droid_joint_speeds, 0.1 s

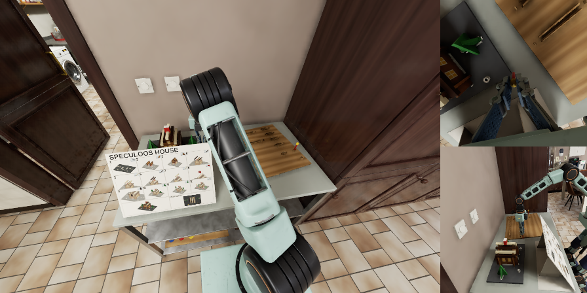R joints -24 46 -19 76 15 60 18, 612 125 127, 0 -1 -100, -26 -97 0, 12. Torso joints 354. Base. Camera 1 122 694, 71 -11 -70, -16 -99 0

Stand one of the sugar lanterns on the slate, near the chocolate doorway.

[-0.20, 0.26, 0.07, -0.51, 0.04, 0.21, 0.39, 0.95, 0.000, 0.000, 0.000, 0.00]
